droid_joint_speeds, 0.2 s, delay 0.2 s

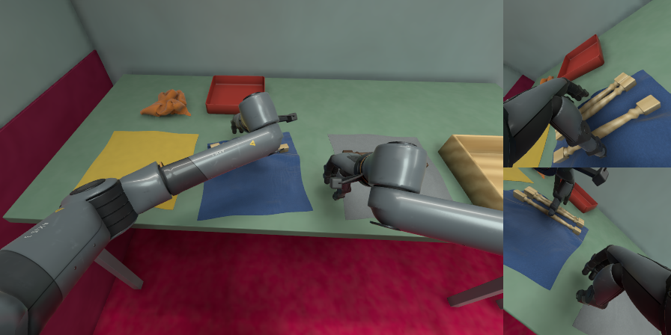R joints 27 85 -49 141 34 -62 73, 480 -206 63, 0 1 -100, 100 7 0, 32, tips 17 23 123, 26 71 125, 6 71 125, -15 71 121. L joints 56 20 -58 81 19 -87 81, 670 5 46, 5 1 -100, -95 -32 -5, 96, tips 17 12 122, 29 -103 125, 6 -106 124, -18 -106 121. Torso joints 584. Base. Head 0 49. Camera 128 0 537, 66 0 -75, 0 -100 0

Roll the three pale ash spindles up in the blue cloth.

[0.00, 0.00, 0.00, 0.00, 0.00, 0.00, 0.00, 0.67, 0.000, 0.000, 0.000, 0.000, 0.000, 0.000, 0.000, 0.000, 0.000, 0.000, 0.000, 0.000, -0.01, 0.01, 0.01, 0.01, 0.00, 0.02, 0.00, 0.00, 0.000, 0.000, 0.000, 0.000, 0.000, 0.000, 0.000, 0.000, 0.000, 0.000, 0.000, 0.000, 0.000, 0.000, 0.000, 0.00, 0.00, 0.00]
